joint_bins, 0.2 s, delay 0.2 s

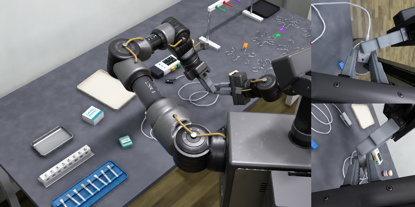R joints 98 4 -123 100 3 -26 -147, 548 174 161, 40 81 -42, 44 24 87, 14. L joints 99 40 -101 88 -62 39 -87, 543 199 167, -19 -58 -79, -75 -44 50, 26. Torso joints 694. Camera -678 279 1262, 72 7 -70, 9 -100 -1

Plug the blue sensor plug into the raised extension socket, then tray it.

128 128 128 128 128 128 128 1 131 130 127 128 126 131 126 98 128
